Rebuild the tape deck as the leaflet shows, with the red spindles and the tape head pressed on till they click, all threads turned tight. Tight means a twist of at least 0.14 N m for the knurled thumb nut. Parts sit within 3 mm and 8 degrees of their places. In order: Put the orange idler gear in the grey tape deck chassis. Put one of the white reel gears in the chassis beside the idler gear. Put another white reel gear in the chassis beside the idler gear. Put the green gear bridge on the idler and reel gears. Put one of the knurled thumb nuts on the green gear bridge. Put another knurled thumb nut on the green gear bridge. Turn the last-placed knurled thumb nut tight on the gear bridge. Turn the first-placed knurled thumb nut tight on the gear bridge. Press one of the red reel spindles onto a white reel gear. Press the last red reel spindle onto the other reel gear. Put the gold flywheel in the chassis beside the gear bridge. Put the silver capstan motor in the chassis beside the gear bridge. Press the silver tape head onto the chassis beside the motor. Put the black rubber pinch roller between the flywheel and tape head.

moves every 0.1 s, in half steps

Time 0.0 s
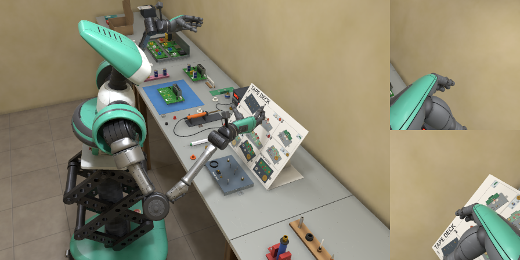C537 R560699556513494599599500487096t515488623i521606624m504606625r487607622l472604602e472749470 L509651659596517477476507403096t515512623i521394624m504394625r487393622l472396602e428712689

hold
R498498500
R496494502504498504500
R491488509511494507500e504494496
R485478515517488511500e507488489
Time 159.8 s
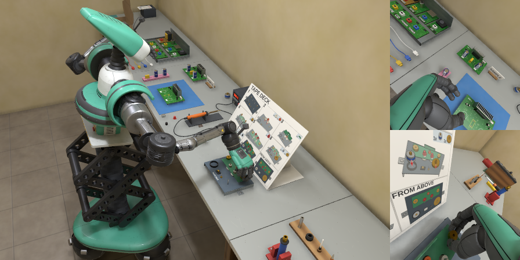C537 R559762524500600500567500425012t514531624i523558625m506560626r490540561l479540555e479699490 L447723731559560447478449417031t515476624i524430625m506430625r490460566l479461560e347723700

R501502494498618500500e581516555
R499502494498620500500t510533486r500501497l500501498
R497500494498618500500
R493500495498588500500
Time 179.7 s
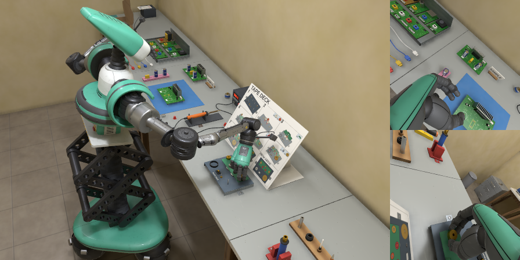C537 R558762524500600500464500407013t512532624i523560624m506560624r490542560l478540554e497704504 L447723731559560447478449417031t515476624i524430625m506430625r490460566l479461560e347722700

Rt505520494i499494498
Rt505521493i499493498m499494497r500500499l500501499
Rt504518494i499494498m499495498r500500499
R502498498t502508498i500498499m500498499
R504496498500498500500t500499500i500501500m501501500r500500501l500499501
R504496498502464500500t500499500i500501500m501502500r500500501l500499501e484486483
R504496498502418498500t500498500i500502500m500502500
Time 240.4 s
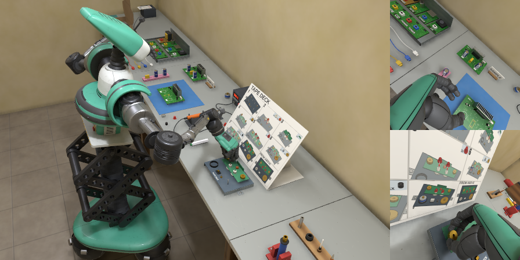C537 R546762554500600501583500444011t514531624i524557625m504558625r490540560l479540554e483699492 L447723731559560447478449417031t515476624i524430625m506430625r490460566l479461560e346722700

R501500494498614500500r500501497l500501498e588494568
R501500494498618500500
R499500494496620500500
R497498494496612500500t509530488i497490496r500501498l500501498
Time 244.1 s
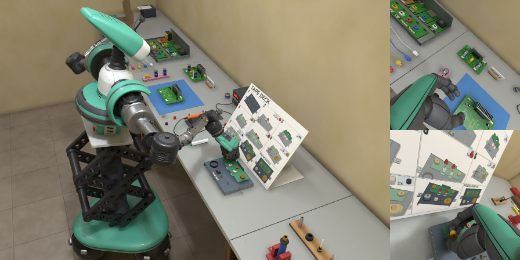C537 R546762554501600500592500462013t514530624i523557625m506559625r490541564l479539558e480699490 L447723731559560447478449417031t515476624i524430625m506430625r490460566l479461560e347722700

R502500498500508502500t505535485m499484492r500500497l501500497
R504500496500546502500t505534485i495485494
R504500496500590500500r500500497l500500498
R504500496498614498500e588494568
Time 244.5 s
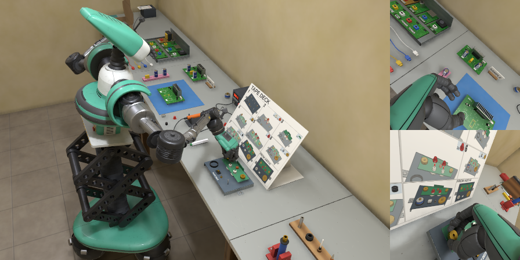C537 R546762554500600501577501436011t512531624i525555625m505559625r491540560l480539555e487699495 L447723731559560447478449417031t515476624i524430625m506430625r490460566l479461560e346722700

R501500492496620500500t509534485r499500497l500500498
R497500490496620500500
R495500492498612500500t514534485i497488494m500483491r500501498l500501498
R493498495498574502500t516534485
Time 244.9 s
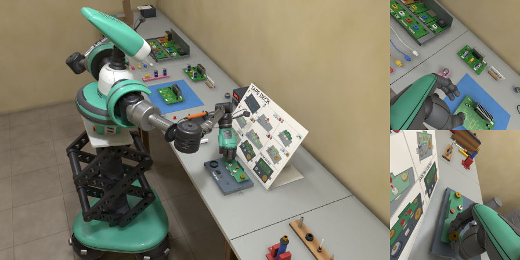C537 R547762554501600501516500401009t505532623i524553624m505560625r490540558l479539553e501699508 L447723731559560447478449417031t515476624i524430625m506430625r490460566l479461560e347722700

R493498495498532502500t519534485m501482491r500501499
Rt521533485i496488494r499501499l500501499
Ri496486493m501485492
Rt515527490i497487495m498489495
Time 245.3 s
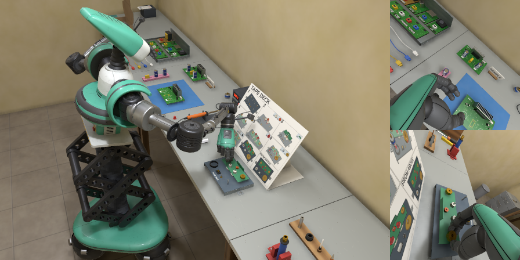C537 R545762553500600500493500400009t508532623i524557625m508556624r490542557l478541551e502700510 L447723731559560447478449417031t515476624i524430625m506430625r490460566l479461560e347722700

Rt503510498i499494498m498497499r501500500
Rt497500500i500499500m500502501l500499501
Rt498499499i500500499m500503500
Rt499499499i500501499m500503500
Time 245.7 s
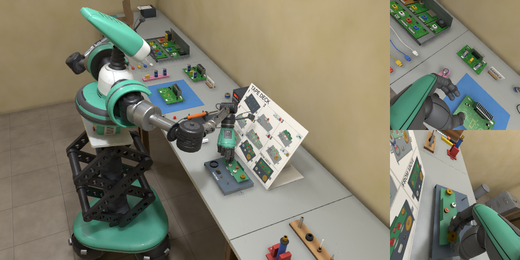C537 R546762553500600500493500400013t504530624i525556625m507558624r491542557l478540552e502700510 L447723731559560447478449417031t515476624i524430625m506430625r490460566l479461560e347722700

Rt501499499i500502500m500503500
Rt503497500i500507500m500506500r499499502l501500501
Rt507495501i500510501m500508501r500498503
Rt510495502i499509501r499499506l501499505
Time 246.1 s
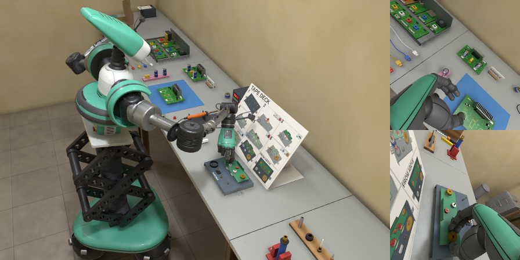C537 R546762553500600500493500400020t506527623i525561624m507563624r490541558l478540553e502700510 L447723731559560447478449417031t515476624i524430625m506430625r490460566l479461560e347722700

Rt508498501r500500504
Rt504501500r500499503
Rt501502500r500500502l500500502
Rr500500502l500500502
Rr500500502
Rr500500502l500500502
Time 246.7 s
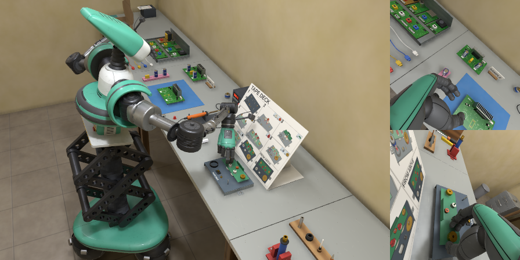C537 R546762553500600500493500400028t515525624i524568625m507568625r490540564l479539558e502700510 L447723731559560447478449417031t515476624i524430625m506430625r490460566l479461560e347722700

hold
hold
R500500502500454500500e484492479
R500498502502408500500
R500498502502384502500i500501500
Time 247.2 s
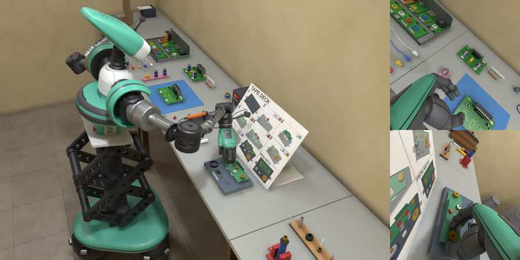C537 R546762553500600500513500401027t515525624i524568625m506567625r490540566l479539560e499699506 L447723731559560447478449417031t515476624i524430625m506430625r490460566l479461560e347722700

R500500502502382500500m500503501
R500502502502382500500
R500502502500390500500m500501500
R500502500500428498500
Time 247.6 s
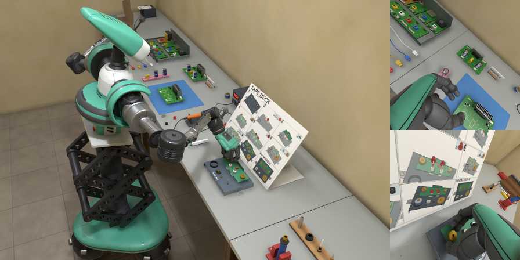C537 R546762554499600500586500449028t515525624i524568625m506568625r490540566l479539560e484699492 L447723731559560447478449417031t515476624i524430625m506430625r490460566l479461560e347722700

R500502500500470498500
R502502502
hold
Rt500503500i500497500m500499501
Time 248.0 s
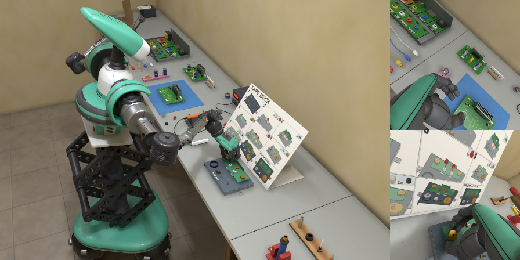C537 R546762554500600499592499461027t515525624i524569625m506566625r490540566l479539560e480699490 L447723731559560447478449417031t515476624i524430625m506430625r490460566l479461560e346722700

Rt500505500i500495500m500497501
Rt500505500i500495500m500496501
Rt500505500i500495500m500495500
Rt501500500i500494500m500494500
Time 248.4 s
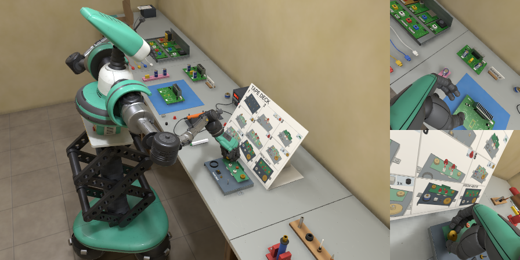C537 R546762554501600499592499461020t515528625i524564626m506562626r490540566l479539560e480699490 L447723731559560447478449417031t515476624i524430625m506430625r490460566l479461560e346722700

Ri500497500m500494500
Rt501508498i499497499m500497498
Rt502524492i498492496m500492495r500501498l500501498
Rt503536485i497486494m499486492r500500497l501500497
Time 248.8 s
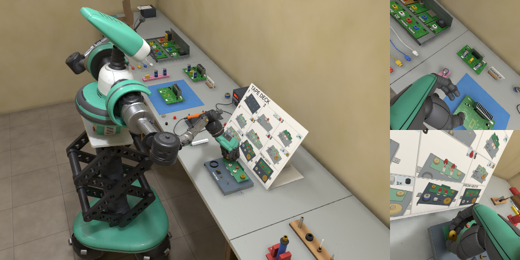C537 R546762554500600499592499461016t515528625i523560625m506559625r490540566l479539560e480699490 L447723731559560447478449417031t515476624i524430625m506430625r490460566l479461560e347722700

Rt503535485i498486495l501500497
Rt503536483i498485494m499483491r500500497l501501497
Rr500500497l501500497
R504500498502508500500r500500497l500500498
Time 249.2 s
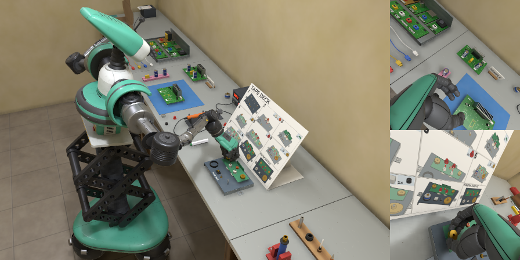C537 R546762554500600500592500461012t516532624i524558624m506559625r490540561l479540555e480699490 L447723731559560447478449417031t515476624i524430625m506430625r490460566l479461560e346722700

R504500496500546500500r500500497l500500498
R504500496500588500500e573496550
R504500496498612500500r500501498l500501498
R501500494498620500500
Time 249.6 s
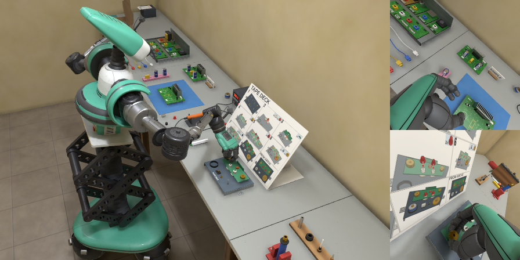C537 R546762554500600501563501422011t509532623i524556624m507560625r491540559l479540553e492699498 L447723731559560447478449417031t515476624i524430625m506430625r490460566l479461560e346722700

R499500492498620500500t511536484i497488495r499501498l500501498e566500568
R497498494498612500500t515535484m498482491e551500558
R500496496498574500500
Rt519533484i497486493m500488494r500502499l500501499
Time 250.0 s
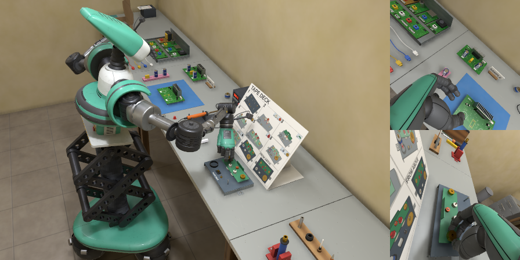C537 R545762553500600500496500400003t504536622i524557624m503551621r490541557l478541551e502699509 L447723731559560447478449417031t515476624i524430625m506430625r490460566l479461560e347722700

R506498497t520534484i496481492m502493498
Rt520533484i496479491m502495499
Rt516525490i497484494m500497499
R510496503t503501500i502496498m500496497
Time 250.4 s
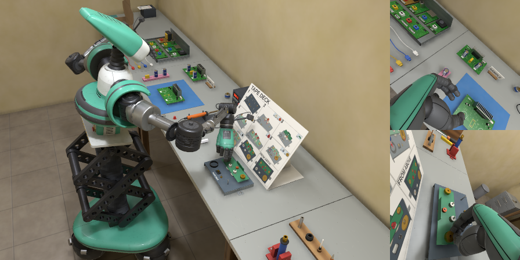C537 R544762552499600500493500400000t508547619i518554623m505554624r490543556l478542551e502699509 L447723731559560447477449417031t515476624i524430625m506430625r490460566l479461560e347722700

R512496505t497490502i505504501m499496496r500499500
R513492507t497489502i503505501m500496497
R509484507t499489502i502506501m500496497
R507468507t501490503i501505501m500498498e502476504
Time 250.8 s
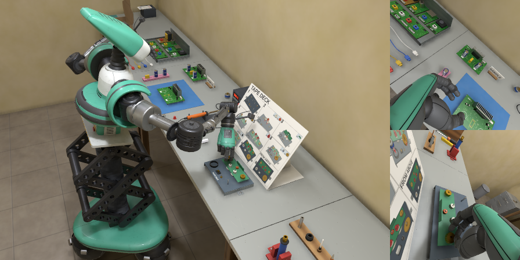C537 R546760552500600500493500400001t504540620i524559624m504553622r490542556l478542551e502699509 L447723731559560447478449417031t515476624i524430625m506430625r490460566l479461560e347722700

R504454504t503489502i500507500m500505499r500500502l500499501e500458502
R503434510501496494500t506489503i500508501m501513502r500500504l501498503e498448502
R502430518503490490500t507491502m502513503r500499503l501498506e496454500
R503450514501492492500t507494502m502510503r500499506l500499504
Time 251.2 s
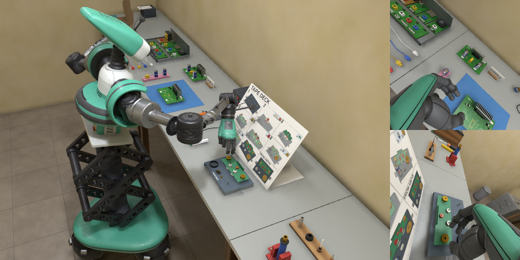C537 R547751554503600501495501400020t508529623i524567625m504561623r490541559l478540553e501690509 L447723731559560447478449417031t515476624i524430625m506430625r490460566l479461560e346722700

R503480506t505497501
R502498500500500500500m501503501r500500504l500500502
hold
Ri500501500r500500502
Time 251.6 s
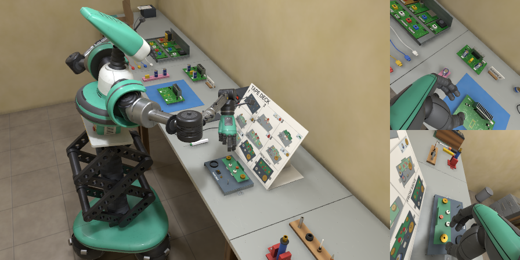C537 R547746555505600501498502400029t514524624i524568626m506569625r490541564l478540557e501688509 L447723731559560447478449417031t515476624i524430625m506430625r490460566l479461560e346722700

Rt500496501i499506501m500497498
Rt500485502i497518502m499484486l500499501
Rt500473501i494529500m499477470
Rt501469498i493529497m500481460l500500501
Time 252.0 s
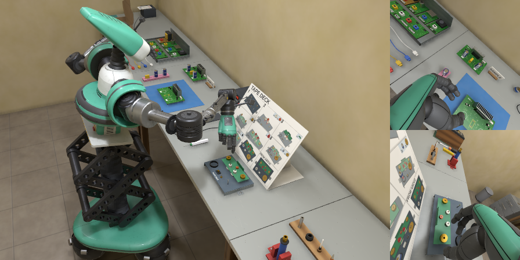C537 R547746555505600501498502400044t514510626i521586628m505553610r490540565l478539558e501688509 L447723731559560447478449417031t515476624i524430625m506430625r490460566l479461560e346722700

Rt501477497i494519496m501491466r500500501l501500501
Rm501497480
hold
Rm500499497
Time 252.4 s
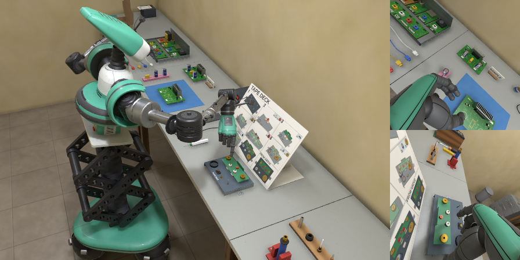C537 R547746555505600501498502400071t515488623i516605624m506543576r490540566l479539559e501689509 L447723731559560447478449417031t515476624i524430625m506430625r490460566l479461560e346722700

Rm500500498
hold
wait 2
R501492530503490488500t500510502i500488502
R501484558506480477500t500516502i500483502
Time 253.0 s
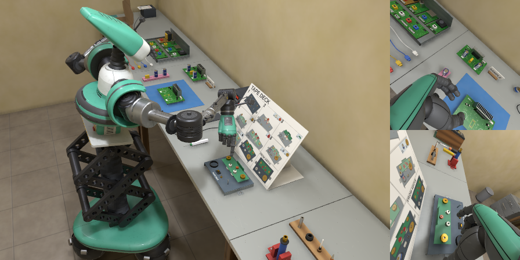C537 R547746557508600502500502400068t515489623i515603624m506544574r490540566l479539559e501688510 L447723731559560447478449417031t515476624i524430625m506430625r490460566l479461560e346722700

R501486576509476471500t500515501i500484501
R501496576511478471500t500511500i500488500
R501504576511478471500t500509500i500489500e514492521
R501504576513476471500t500512500i500488500e514492527
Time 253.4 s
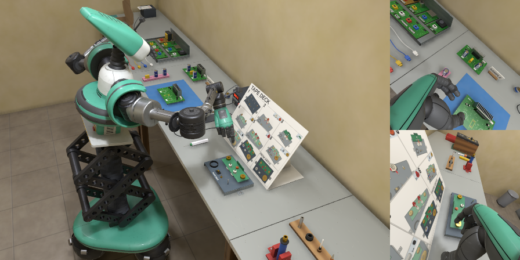C537 R548744573527596512517507402041t515507625i515583626m506544574r490540566l479539559e504687514 L447723731559560447478449417031t515476624i524430625m506430625r490460566l479461560e346722700

R499502578513476471500t500511500i500488500
R495500579513476471500t500509500i500488500
R491496581514476473500t500509500i500495500
R487494581516476474500t500509500i500494500
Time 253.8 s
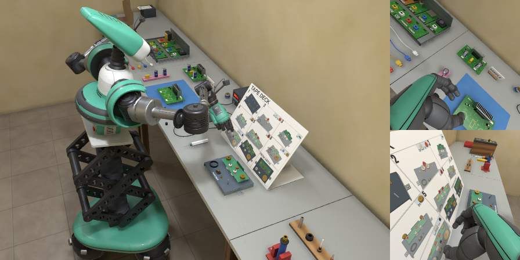C537 R548744590542587526536511407022t515519625i516569626m506543574r490540566l479539559e508687520 L447723731559560447478449417031t515476624i524430625m506430625r490460566l479461560e346722700

R483492584516474474500t500500499i500497499e519532528
R480490586516474474500t500504498i500491498m500500499r500500499l500500499e519552530
R474488587516472474500t499504500i499499500m500500501l500500501e517558533
R468482589516472476500t500505500i500498500m500501500l500501500e515544537
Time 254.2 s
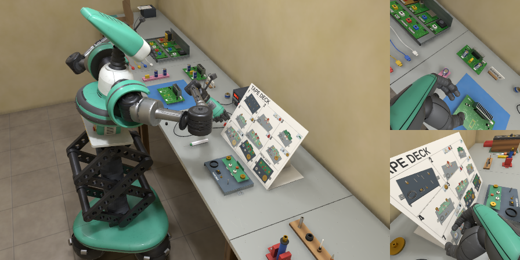C537 R545742606550576541552512415015t515523624i516564624m506543574r490540566l479539559e511695527 L447723731559560447478449417031t515476624i524430625m506430625r490460566l479461560e346722700

R458488590512470479500t501509499i501494499m500500498r500500498l500501498e516538547
R452484593510468481500t500501500i500501500m500500501r500500501l500500501
R446486593505466486500m500500501l500499501
R442488592499466488500l500500501
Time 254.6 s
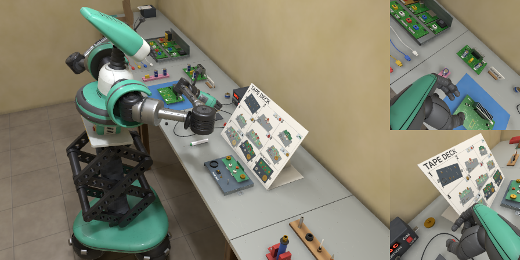C537 R536738626549565558570510429008t516529624i516563625m506543574r490540565l479539559e515700537 L447723731559560447478449417031t515476624i524430625m506430625r490460566l479461560e346722700

R447490585491466489500e512490569
R461492576485468489500e509480561
R483492558477472492500
R502492540471476493500
